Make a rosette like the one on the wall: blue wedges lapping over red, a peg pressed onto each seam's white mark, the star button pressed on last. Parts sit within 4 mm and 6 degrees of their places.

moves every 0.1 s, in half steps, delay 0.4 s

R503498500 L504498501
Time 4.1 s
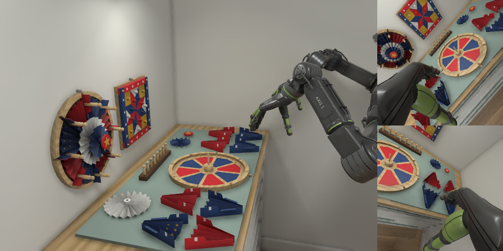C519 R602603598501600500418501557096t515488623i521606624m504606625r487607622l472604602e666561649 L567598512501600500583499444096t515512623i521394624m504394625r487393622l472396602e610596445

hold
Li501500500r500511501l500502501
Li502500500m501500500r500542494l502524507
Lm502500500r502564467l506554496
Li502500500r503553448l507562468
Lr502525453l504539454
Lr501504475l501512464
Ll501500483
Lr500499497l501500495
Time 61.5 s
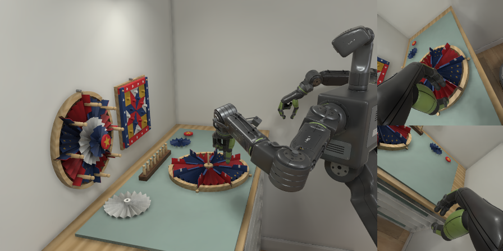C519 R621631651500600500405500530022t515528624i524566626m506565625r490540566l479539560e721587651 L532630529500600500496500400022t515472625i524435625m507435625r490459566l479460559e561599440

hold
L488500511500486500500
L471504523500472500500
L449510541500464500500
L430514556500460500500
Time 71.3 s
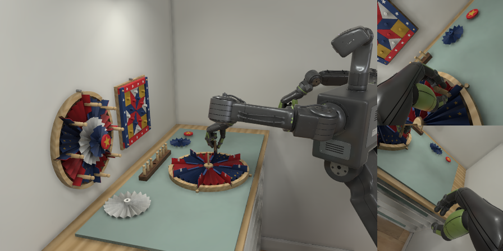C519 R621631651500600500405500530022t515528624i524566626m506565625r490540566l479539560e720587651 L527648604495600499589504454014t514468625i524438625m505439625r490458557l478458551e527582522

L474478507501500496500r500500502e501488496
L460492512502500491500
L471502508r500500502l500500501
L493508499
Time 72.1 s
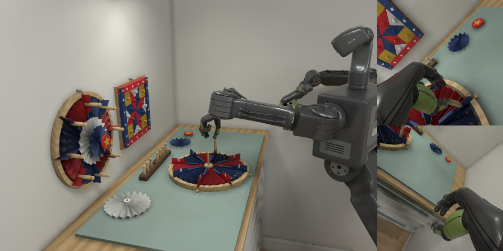C519 R621631651500600500405500530022t515528624i524566626m506565625r490540566l479539560e720587651 L521638607500600500589500454024t515473625i524434625m506434625r490459565l478460558e527578520

L498524496
L498526493
L498526493t499503500
Lt499503501
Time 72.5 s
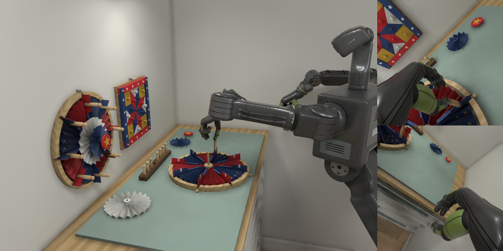C519 R621631651500600500405500530022t515528624i524566626m506565625r490540566l479539560e720587651 L521639607500600500589500454023t515472624i524434625m506434625r490459566l478460559e527579520

Lt499503501
Lt499503501
L499510494i500499500
L498490493t500497500i499501500m500502500r500500499
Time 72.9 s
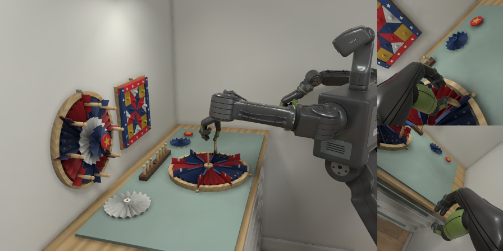C519 R621631651500600500405500530022t515528624i524566626m506565625r490540566l479539560e720587651 L521641607501600501589500454022t516471624i524434625m506434625r490459566l478460559e527580520

L489468488499498502500t500492498i499504499m500504498r500500497l501500498
L455464477502496501500t501486497i499507499m500507498e498486473
L422480460502492501500t500502501i500500501m500499501r500501501l501501501e496496461
L401500451500490500500r500500502l500500502e495506458
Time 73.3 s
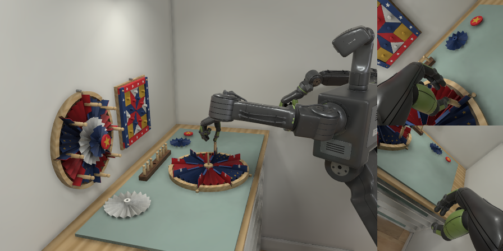C519 R621631651500600500405500530022t515528624i524566626m506565625r490540566l479539560e720587651 L521641607501600500589500454023t516472624i524434625m506434625r490459566l478460559e527580520

L393512451500492500500r500500502l500500502
L392516450502494501500m500499500
L393516451500494503500
L393518451499492502500e498514486
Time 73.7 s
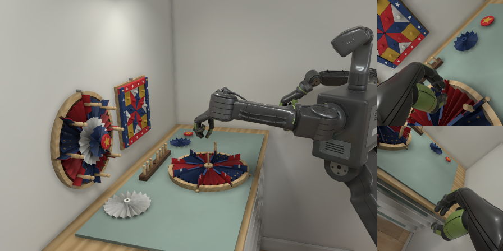C519 R621631651500600500405500530022t515528624i524566626m506565625r490540566l479539560e720587651 L512636602500600500590500457010t516463622i523438624m506439624r490460564l479461558e526578515

L393516451500492500500e498512496
L396514451502492501500e498512503
L401512454500492503500
L419508461500492503500
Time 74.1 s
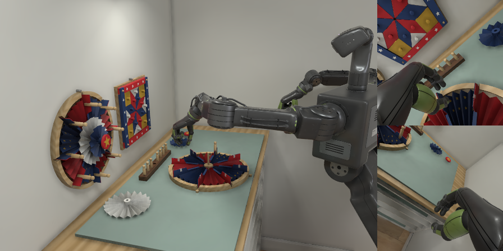C519 R620631651500600500405500530022t515528624i524566626m506565625r490540566l479539560e720587651 L488640592500600500593500462022t515472625i523435626m506435625r490460566l479461560e525582507

L438504471502492501500
L467500484
hold
L504498501499500502500
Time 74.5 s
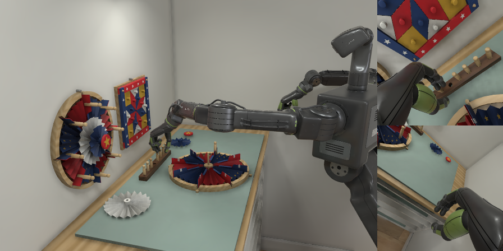C519 R621631651500600500405500530022t515528624i524566626m506565625r490540566l479539560e720587651 L464644582500600500595499468022t515472625i523435626m506435625r490460566l479461560e525585507

hold
L503500500
L501514498
L501530498
